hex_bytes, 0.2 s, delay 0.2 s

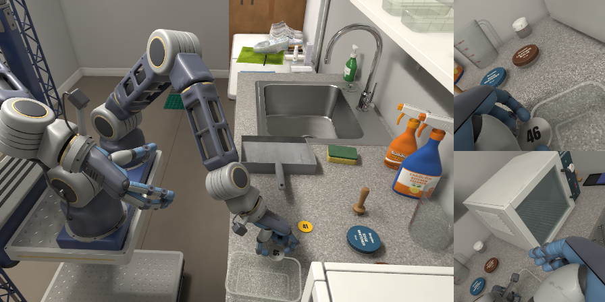R -117 359 413, 81 32 48, 36 37 -86, 81, tips 13 -10 103, 18 89 104, 3 90 105, -11 90 102. L 113 640 444, 3 95 -31, -99 0 -11, 21, tips 14 -15 91, 14 -61 92, 5 -37 55, -8 -35 49. Camera 702, 0 61 80, 100 0 0

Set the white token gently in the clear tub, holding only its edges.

8008007FF8008008000008008008008008008008008008008008008008BD89787C7F27FE816EC7800800800800800800800800800800800800
